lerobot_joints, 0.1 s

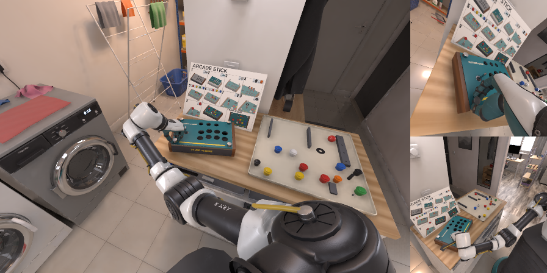R joints 45 -6 64 -42 -101 76, 583 -287 76, -1 0 -100, 13 -99 0, 14, tips 16 32 124, 24 62 126, 5 61 126, -10 42 56, -22 42 51. Torso joints 364. Base. Head -38 42. Camera 72 -55 611, 57 -46 -69, -61 -79 2
{"j1.pos": 44.9, "j2.pos": -5.6, "j3.pos": 63.7, "j4.pos": -42.2, "j5.pos": -101.0, "j6.pos": 75.8, "grip.pos": 15, "thumb_x.pos": 15.5, "thumb_y.pos": 32.2, "thumb_z.pos": 124.0, "index_x.pos": 23.7, "index_y.pos": 61.7, "index_z.pos": 125.6, "middle_x.pos": 5.3, "middle_y.pos": 61.5, "middle_z.pos": 126.0, "ring_x.pos": -10.0, "ring_y.pos": 41.9, "ring_z.pos": 56.1, "little_x.pos": -21.9, "little_y.pos": 41.8, "little_z.pos": 50.8, "t1.pos": 364.1, "forward.pos": 0.0, "left.pos": 0.0, "turn_left.pos": 0.0, "pan.pos": -37.9, "tilt.pos": 42.0}

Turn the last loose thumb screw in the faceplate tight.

{"j1.pos": 37.9, "j2.pos": -4.3, "j3.pos": 77.4, "j4.pos": -35.0, "j5.pos": -92.5, "j6.pos": 52.0, "grip.pos": 23, "thumb_x.pos": 15.4, "thumb_y.pos": 27.3, "thumb_z.pos": 124.0, "index_x.pos": 23.7, "index_y.pos": 66.7, "index_z.pos": 125.1, "middle_x.pos": 5.3, "middle_y.pos": 67.1, "middle_z.pos": 125.4, "ring_x.pos": -10.1, "ring_y.pos": 41.5, "ring_z.pos": 57.0, "little_x.pos": -21.2, "little_y.pos": 41.0, "little_z.pos": 51.4, "t1.pos": 364.1, "forward.pos": 0.0, "left.pos": 0.0, "turn_left.pos": 0.0, "pan.pos": -37.9, "tilt.pos": 42.0}
